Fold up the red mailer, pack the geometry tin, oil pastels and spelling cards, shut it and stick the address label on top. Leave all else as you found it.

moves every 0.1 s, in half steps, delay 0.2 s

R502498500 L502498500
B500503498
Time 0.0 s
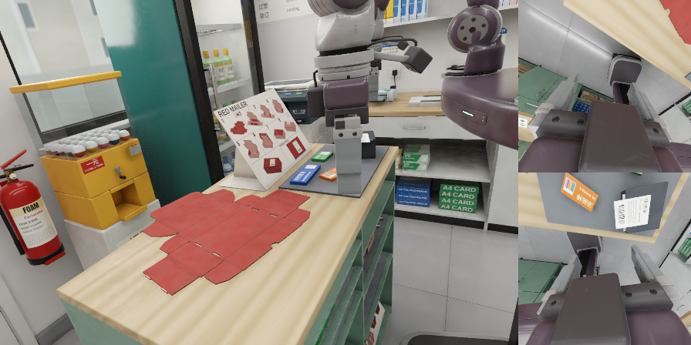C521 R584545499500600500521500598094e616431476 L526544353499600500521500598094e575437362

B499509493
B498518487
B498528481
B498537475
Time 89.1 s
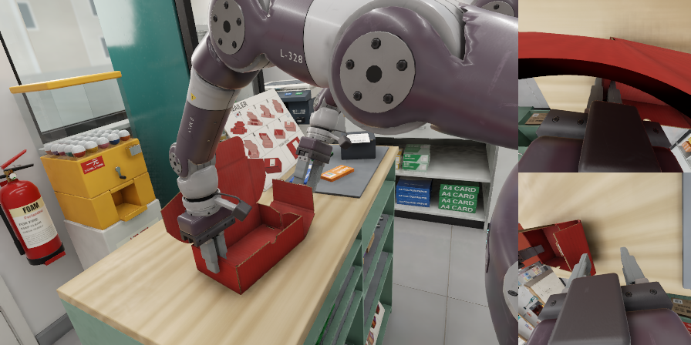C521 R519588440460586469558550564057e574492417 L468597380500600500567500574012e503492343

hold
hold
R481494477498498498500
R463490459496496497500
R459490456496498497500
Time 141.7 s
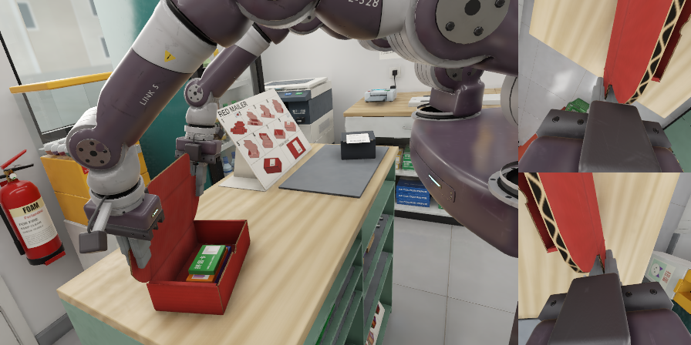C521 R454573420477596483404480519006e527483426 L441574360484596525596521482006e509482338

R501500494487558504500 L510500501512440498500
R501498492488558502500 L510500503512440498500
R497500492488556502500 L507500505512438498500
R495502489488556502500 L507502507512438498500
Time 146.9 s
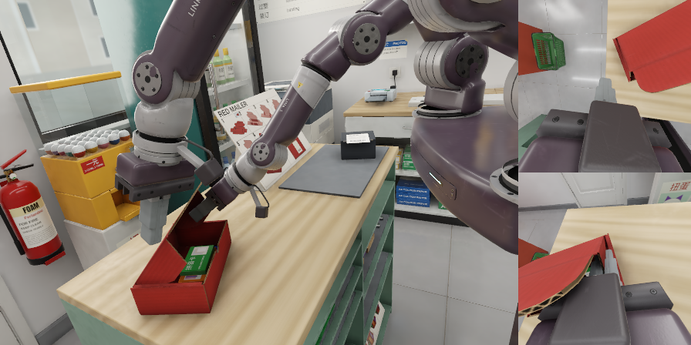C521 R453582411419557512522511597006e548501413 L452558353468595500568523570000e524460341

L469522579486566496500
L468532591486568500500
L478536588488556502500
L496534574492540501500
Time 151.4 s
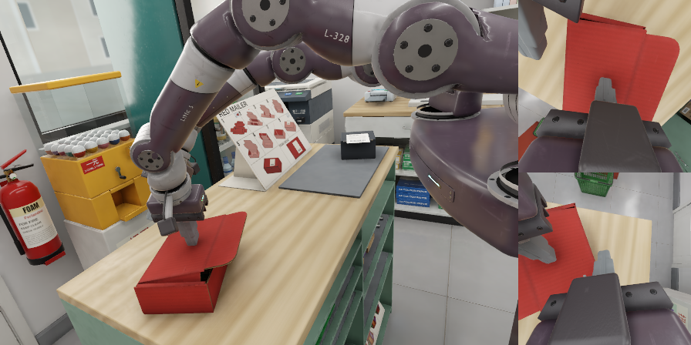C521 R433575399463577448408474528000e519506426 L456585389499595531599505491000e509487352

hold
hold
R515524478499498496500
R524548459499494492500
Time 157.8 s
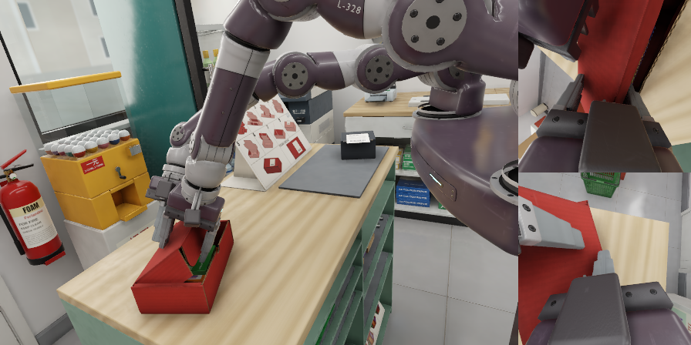C521 R435585393466577446406477526000e518513423 L452587383457590507589543487072e516480360

L502502502500500500495
L502504502498498500490
L504508499497498492496
L510510499496500481503
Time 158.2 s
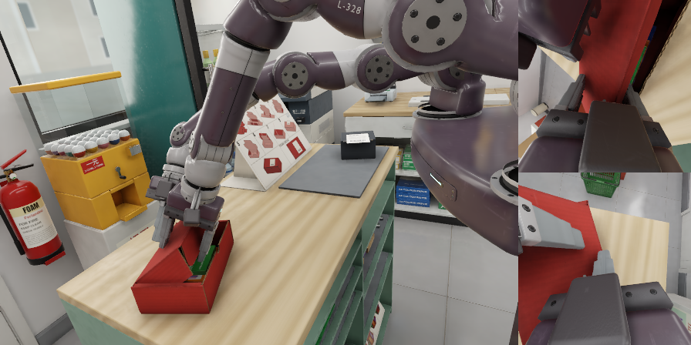C521 R436585393466577446406477526000e518513423 L451587383457590507589544488064e516480360

L514512500497502477500
R506516499 L516512500497502473503
R506516499 L516510500497500465500
R506516499 L516508500495500461500
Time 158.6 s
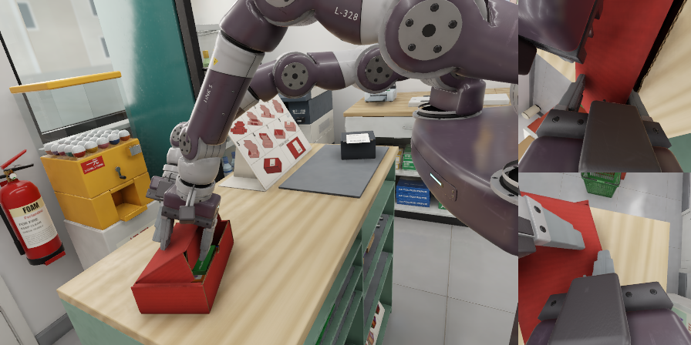C521 R436585393466577446406477526000e518513423 L452588383466594505593534487073e515481360

L512508500496502473500
hold
hold
hold
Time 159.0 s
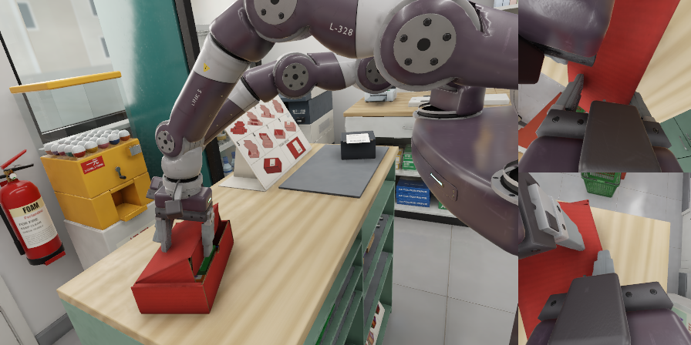C521 R436585393466577446406477526000e518513423 L454587383483598503598518487074e513486359

L508516499499500504500
L508518497502500514503
L510516497501500510500
L510510499
L510504499497500490500
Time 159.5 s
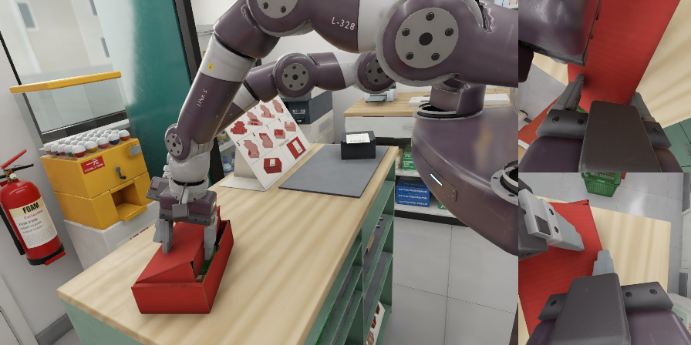C521 R436585393467577446406477526000e518513423 L454589383474597504596526487077e514484359

L510504499498500484500
L510504499
hold
hold
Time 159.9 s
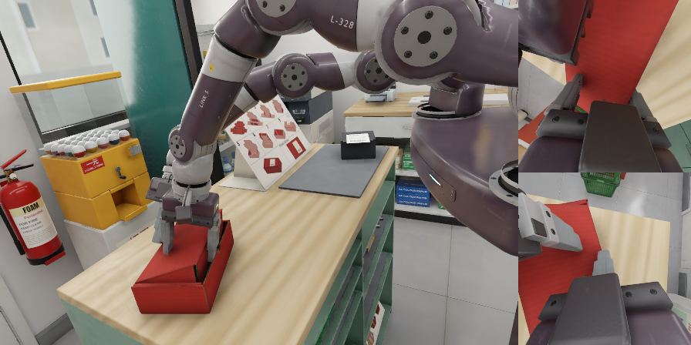C521 R435586393466577446406477526000e518513423 L455589383477597503596523487079e514484360

L508502497496500483500
L510498497496500473503
L512500498496500471500
L510502497497500475509
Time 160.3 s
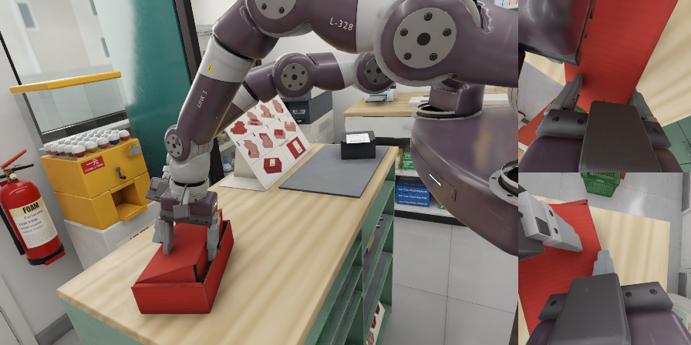C521 R435586393466577446406477526000e518513423 L455589383480598503597520487080e513485359

L514504498497500479500
L514500498498500486500
L512502498
hold
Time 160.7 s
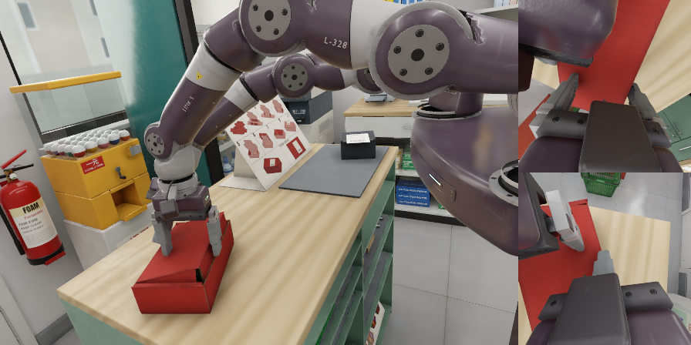C521 R435586393466577446406477526000e518513423 L457588383497600500599503487093e511490359

hold
L519496496501500508496
L531488492502500518477
L537488493501500520500
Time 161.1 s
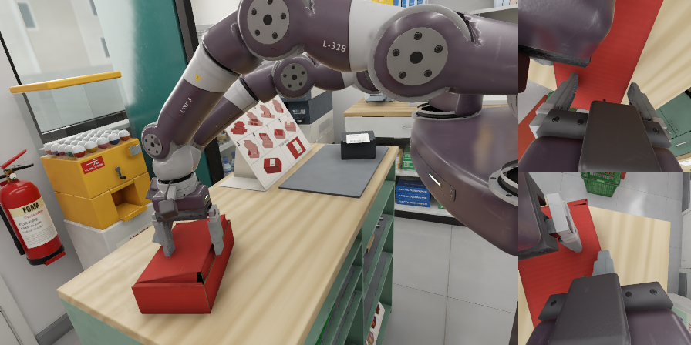C521 R435586393466577446406477526000e518513423 L457588383499600500599501487093e511490359

L535496495502500518500
L523510497502500514500
L510520499501500508500
L504524501501500504500
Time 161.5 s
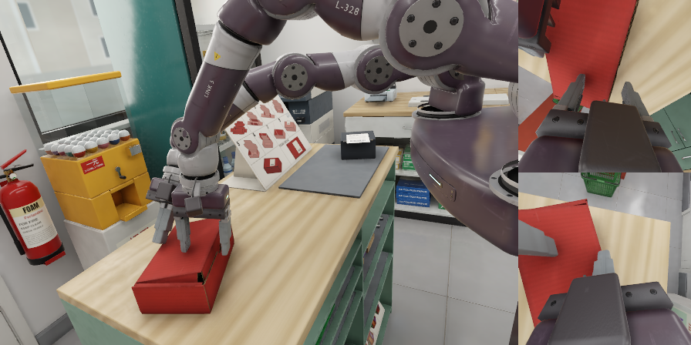C521 R435586393466577446406477526000e518513423 L464587381485599502598515487070e516479359

L504526499500500502497
L504520499
L502512500500500500500
hold
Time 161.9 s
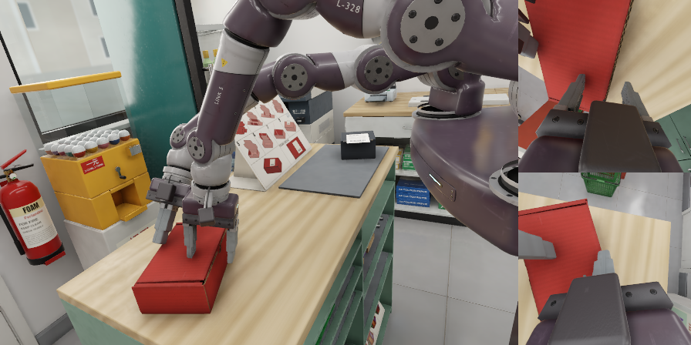C521 R435586393466577446406477526000e518513423 L465592381480598503597520487067e516480360

hold
hold
R508484503 L504478499
R511458510 L506450497500502498475
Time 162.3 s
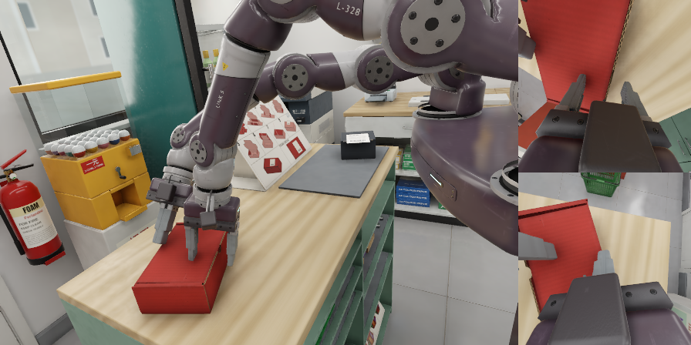C521 R436586392466577446406477526000e518514423 L465592381479598503597521488067e516481360

R514436530504500501500 L499438494500500498500
R528434546512502500510 L489444488501500496460
R544450546534502499508 L470450484507500495475
R557468538557502498500 L450456481513500494473
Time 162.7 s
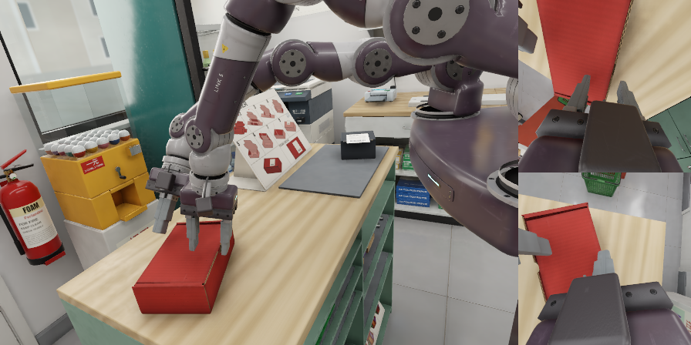C521 R437579396467578447406477526000e519504424 L465585381480598503597520487042e519475358

R564478531569504499504 L423458474525500493500
R561478528566504505511 L409462470533500496500
R543480526541504526500 L436474479524500499500
R529486526514502548506
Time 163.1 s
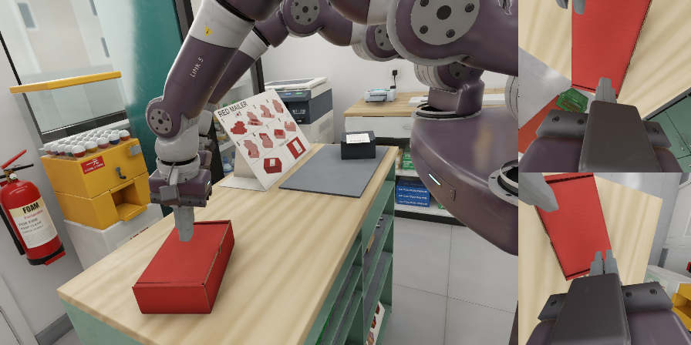C521 R448571405466592479407470519010e527482419 L454575377485598513598516489000e515475351

R530490530500500559500 L499498504
R530490532500500563507 L503498504
R526490530500502563500
R528492532501504557500
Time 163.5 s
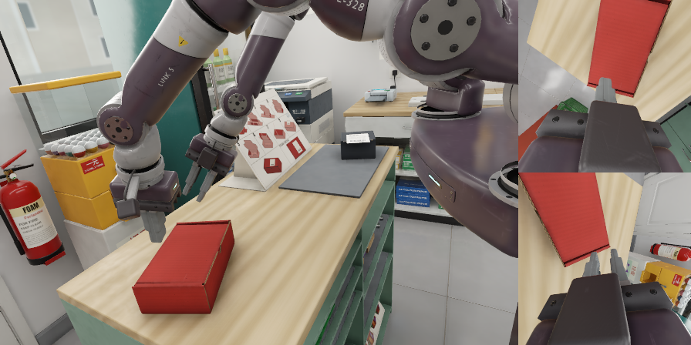C521 R456569411439579495421440514023e535469417 L446572374486596523598517491000e512479346

R557496544502508533500
R585500560501514508500
R598500570500516498500
R600502570501516494500
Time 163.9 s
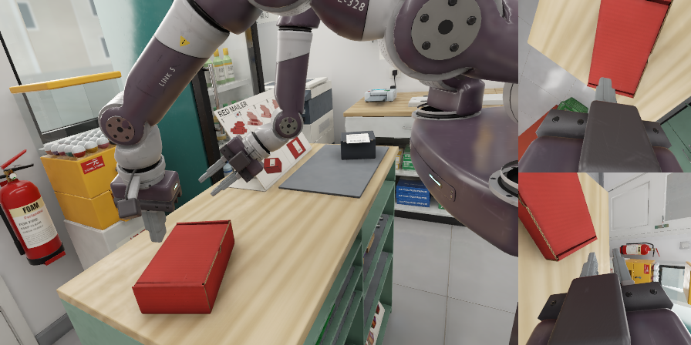C521 R464567418415552498449416516030e535472420 L445572374485596523598517491000e512479346

R600504570503516492500
R598504570503516492500
R598504570501516492500e532494547 Le500504500
R598504570501518494500e544496550 Le500504500
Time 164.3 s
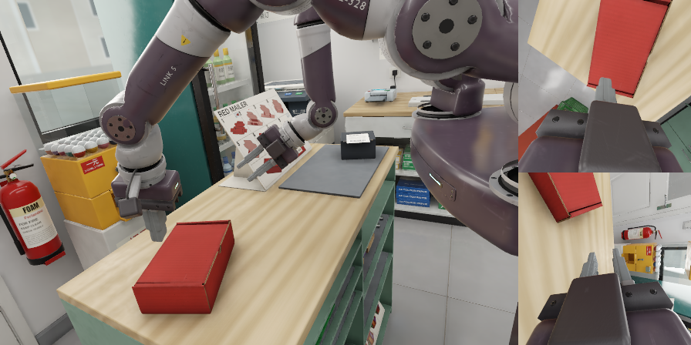C521 R486567433416554508448417521030e540468428 L446572374485596523598517491000e512479346

R600504570501518494500e556496552 Le498504500
R600502570501516492500e565494555 Le498502498
R600504570501516492500e566494561
R600504570501518492500e577496559 Le500504500
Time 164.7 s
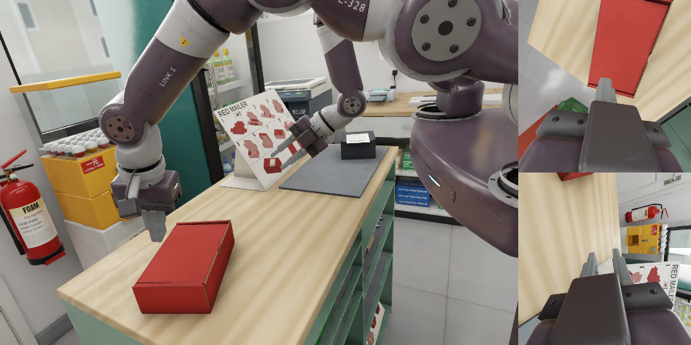C521 R507568448420558518447420527030e549466439 L446572374485596523598517491000e512479346

R601504572501518492500e590494554 Le500500500
R601502572503516492500e594492553
R602504570503516490500e594494551
R602506570501516490500e597494545
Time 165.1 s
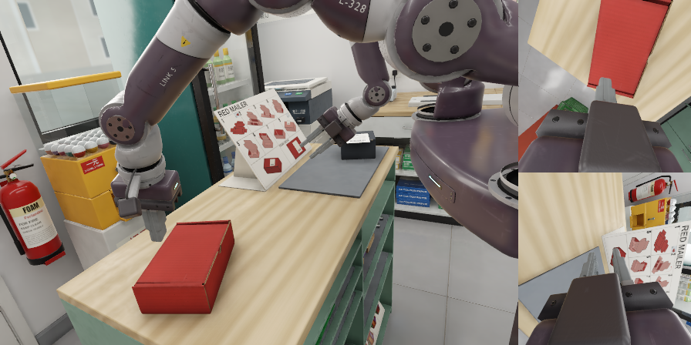C521 R529569462426562527447422533030e567465452 L446572374485596523598517491000e512479346

R601504572501518492500
R603504572501518492500
R604504570501516492500
R606504571501516490500
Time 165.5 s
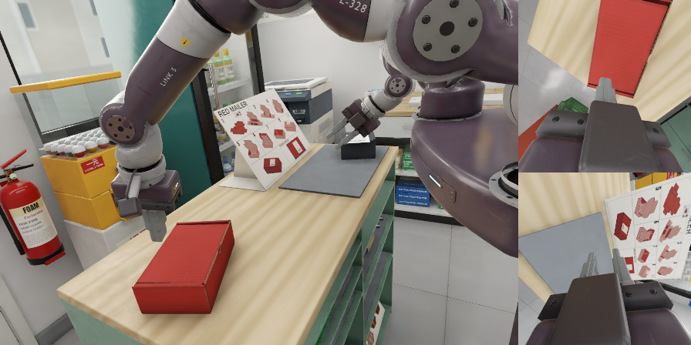C521 R550570477433565535447424539030e588464462 L446572374485596523598517491000e512479346

R606504571501518490500
R604504570501518490500
R602504568501516490500
R594504563501514492500
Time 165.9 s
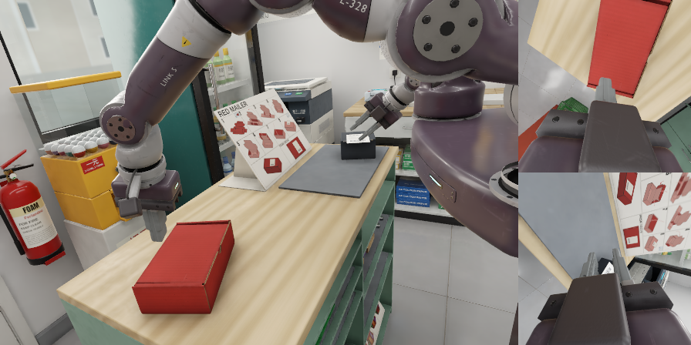C521 R572570492440568543449427544030e607462465 L446572374485596523598517491000e512479346

R563502541501510494500
R532500518
hold
hold
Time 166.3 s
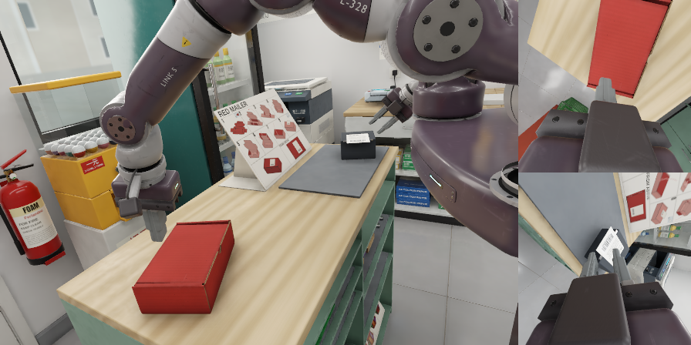C521 R589571504447570548450428549030e616463466 L446572374485596523598517491000e512479346

R502500500500502498500
hold
hold
hold
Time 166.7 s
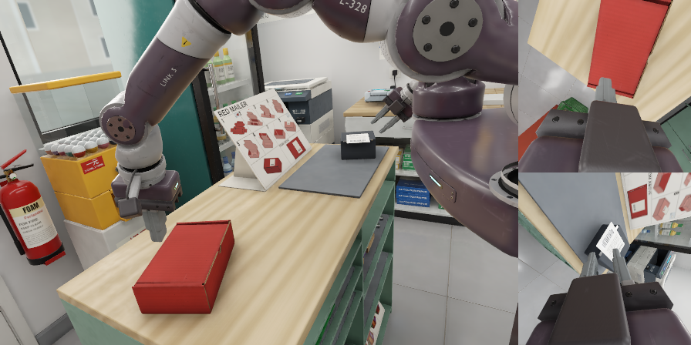C521 R590571505449570549450429549030e617463466 L446572374485596523598517491000e512479346

hold
L501498496
hold
L501500496
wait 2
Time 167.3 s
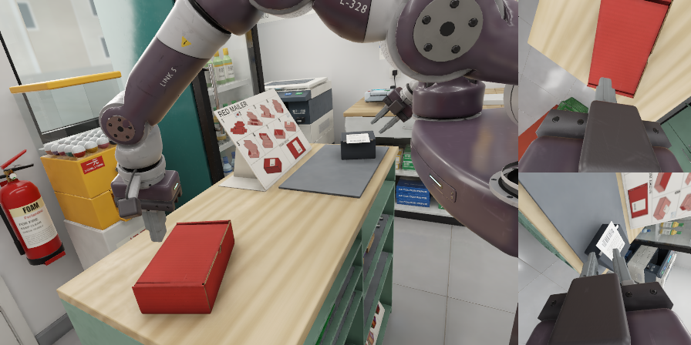C521 R590571505449571549450429549030e616463466 L446572374485596523598517491000e512479346

hold
R496528503523500523497
R487558510544500546500
R486562516548502549496
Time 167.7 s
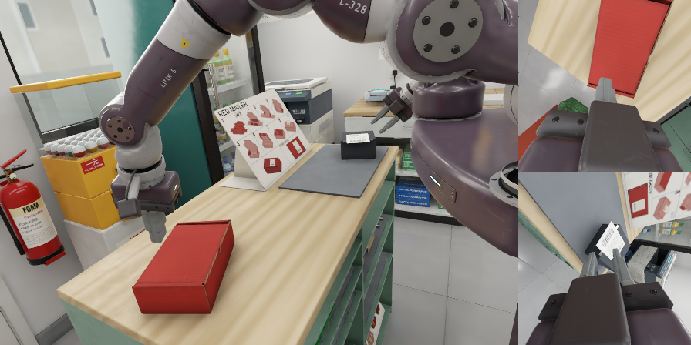C521 R590572505448568551451427548030e616463466 L445572374485596523598517491000e512480346

R484550516541502542496 L504496501
R473532519527502526500
R467514524515502512500
R476502515505502505500
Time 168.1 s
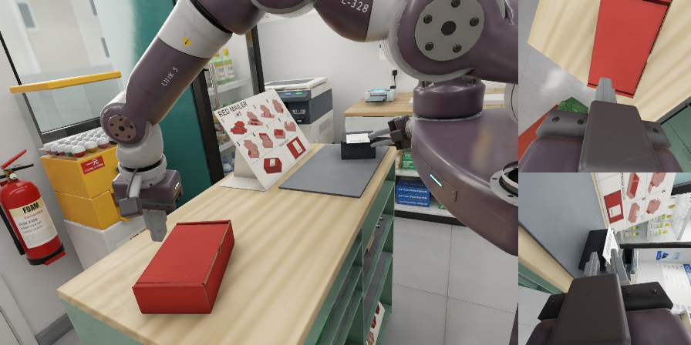C521 R586584509431531566479405522023e631496478 L446572374485596523598517491000e512480346

hold
R502498498
hold
R502498500500500500477
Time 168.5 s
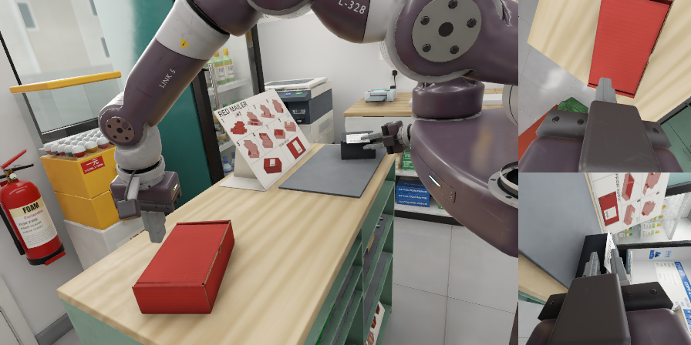C521 R582585512431526567482403518023e627503482 L445572374485596523598517491000e512480346

hold
R500498498
hold
R501510494
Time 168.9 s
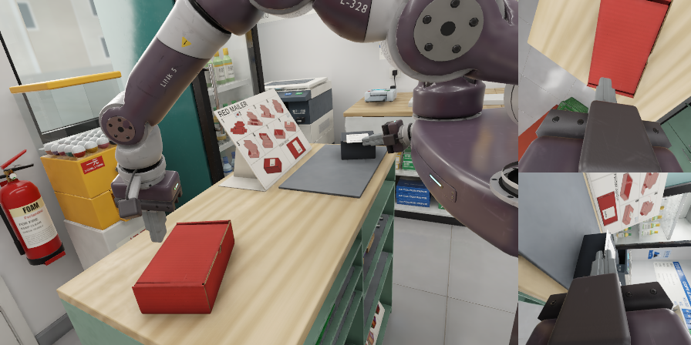C521 R582584513430524568482403516001e627503482 L446572374485596523598517491000e512479346

R498502484
R496490469
R492468457
R493446459
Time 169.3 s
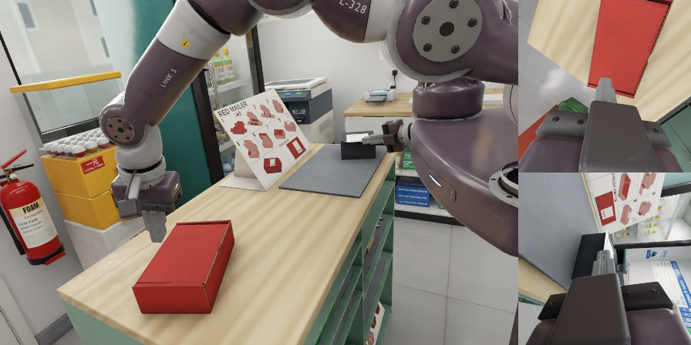C521 R581584512431524568482403516000e627503481 L446572374485596523598517491000e512480346

R493438463
R492442469
R494462481
R497480490
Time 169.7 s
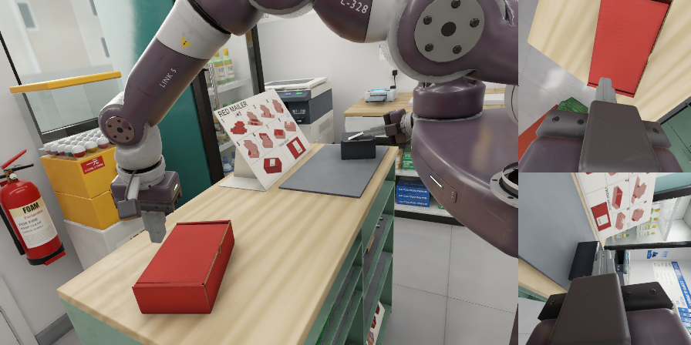C521 R580573503431526568481403518000e627493477 L446572374485596523598517491000e512480345

hold
hold
hold
hold
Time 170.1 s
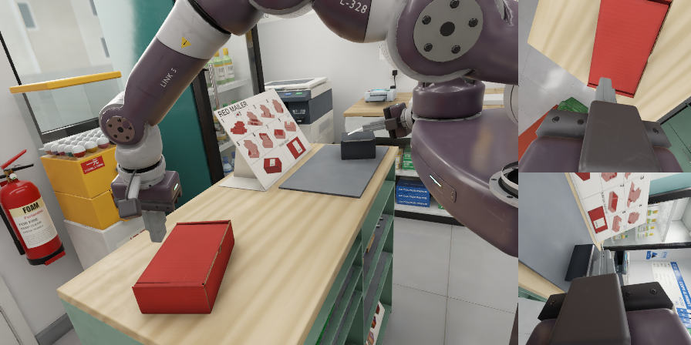C521 R579569502431526567481403518000e627487474 L446572374485596523598517491000e512480346

hold
hold
R501498496
hold
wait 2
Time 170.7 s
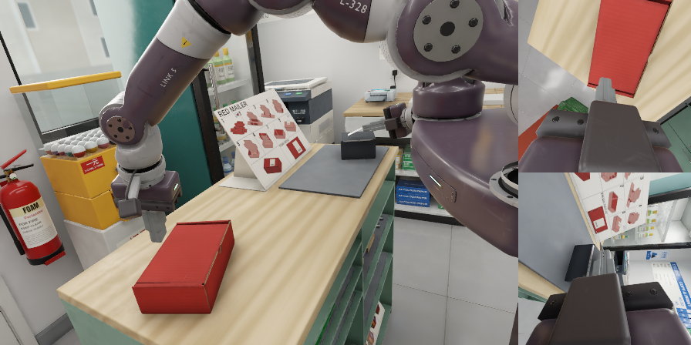C521 R579569502431526567482403518000e627488474 L446572374485596523598517491000e512480346

R463498463500484500500 L500500502
R425498425500468500500 L499500506
R409498413502462500500e459514521 L497502508
R409498411502460500500e444514523 L495502507
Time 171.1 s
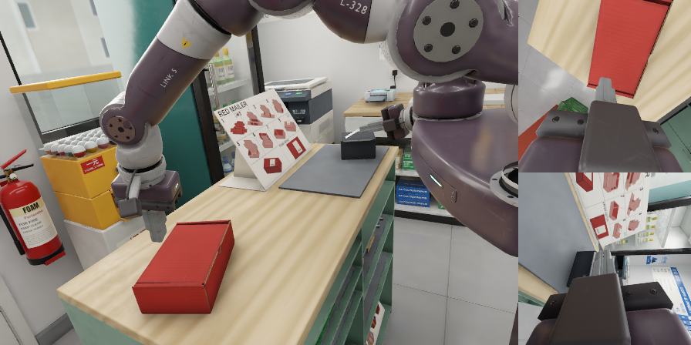C521 R573569496425526561480403517000e626488475 L446572375485596523598517491000e511480346

R409498411500460500500e427512520 L497502508
R409498411500460500500e411510520 L499502508
R409498411500460500500 L497500508
R409498409500460500500 L497500506
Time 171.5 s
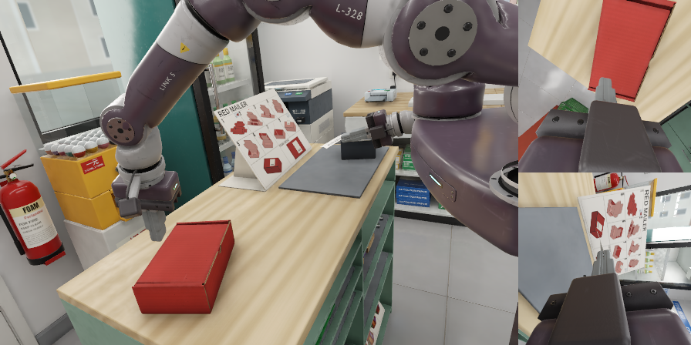C521 R553569478411526538476404510000e613490479 L445573377485596523598517491000e511481347

R409498409500460500500 L499502506
R411498409500460500500 L499502506
R411498409500460500500 L497502508500500502500
R411498411500460500500 L497500508
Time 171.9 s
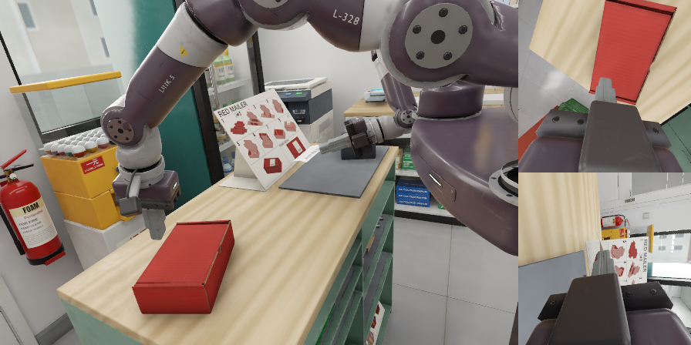C521 R533570459404527510473404503000e586491479 L444573379485596523598517491000e510483348

R411498411500460500500 L499500506
R411498411500460500500 L499500506
R411498411500462500500 L499500508
R411498411500462500500 L497502510
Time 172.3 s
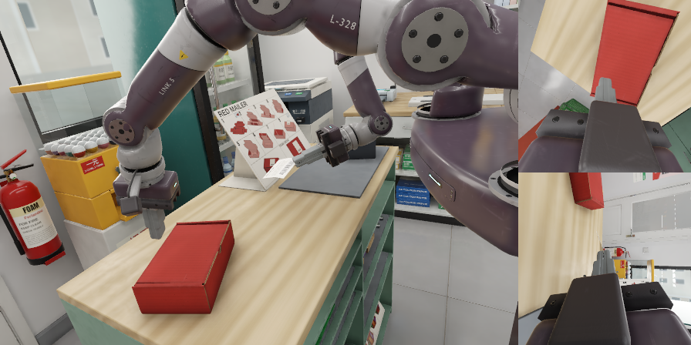C521 R513570441405527482473404495000e559489466 L443574381485596522598518491000e510484349

R411498411500460500500 L497502508
R413498414502460500500 L499500508
R413498414502460500500 L499500508
R411498413500460500500 L499502508
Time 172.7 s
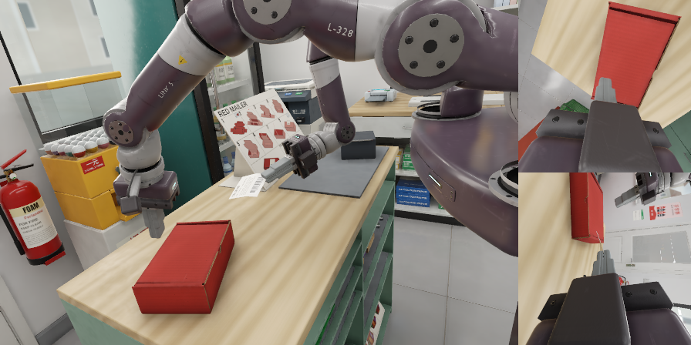C521 R493570422414527456476404488000e544486450 L442575383485596523598518491000e509486350

R410498415500462500500 L499502508
R412500418500462500500 L499502508
R426514432500468500500 L499500508
R444530448500478500500 L497500510
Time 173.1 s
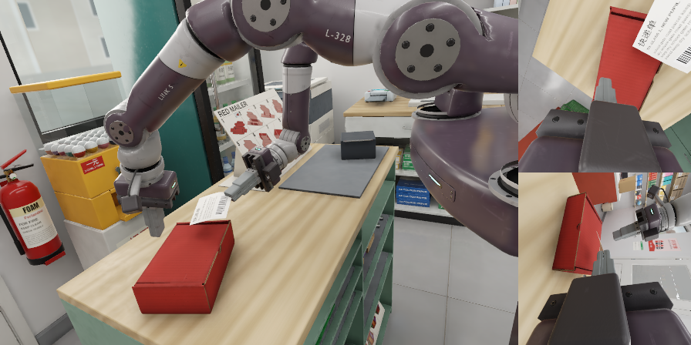C521 R473570403431527433481404481000e534489439 L441575385485596523598518491000e509487352

R471542472498490502500 L499500510500500502500
R495548493496498503500 L501502508
R508544501495500505500 L499500508
R510534503 L499500506
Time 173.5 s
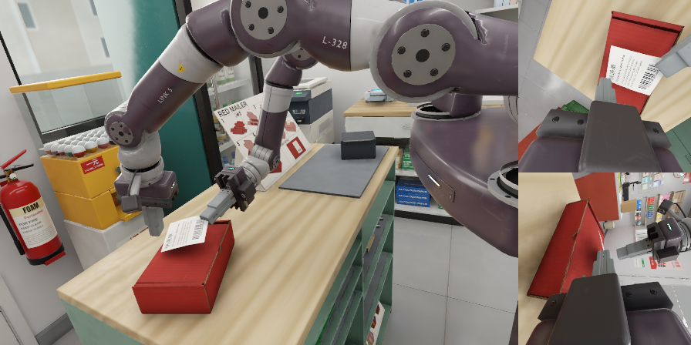C521 R462578394441525423484403480000e527500434 L440576387484596522598518491000e509489353

R508522501 L499498504
R506512501 L502498502
hold
hold
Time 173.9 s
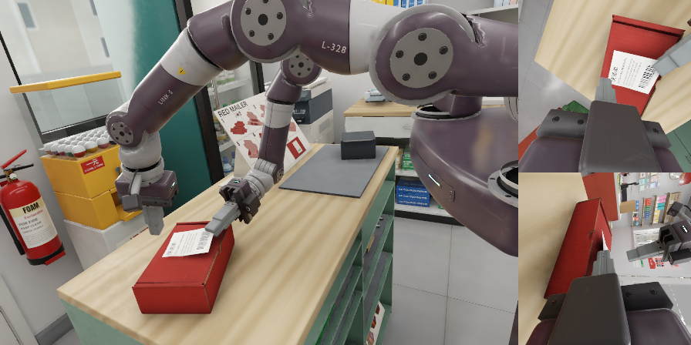C521 R464585394441523423486403482000e526509435 L439576388484596522598518491000e508491354

hold
hold
hold
R502498500
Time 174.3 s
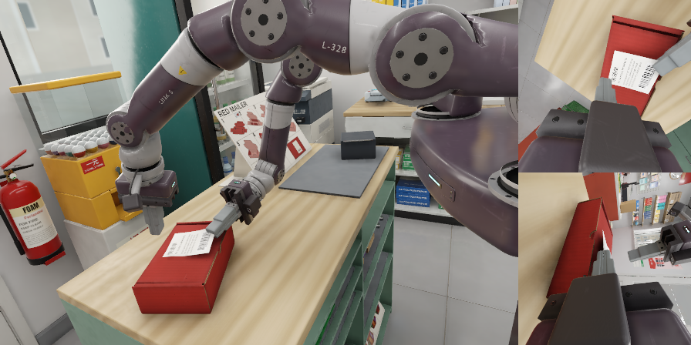C521 R464585395441523423486403482000e526509435 L440576388484596522598518491000e508491354

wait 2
L507522525
L510546546500500498500
L509556542
R502498500498500502500 L506552527
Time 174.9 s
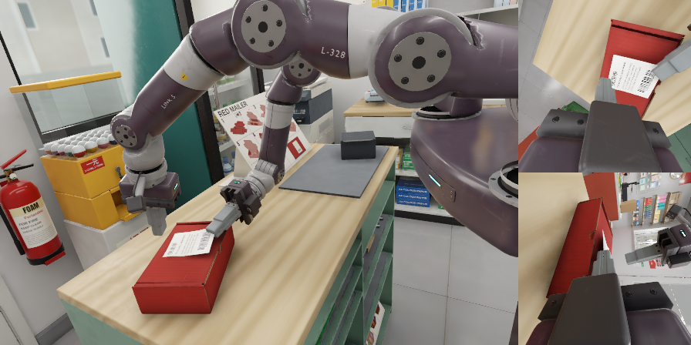C521 R464585395441523423486403482000e526509435 L440580392484596522598518491000e508492355

L504540513
R502498498500500500500 L504524503
L502512498
hold
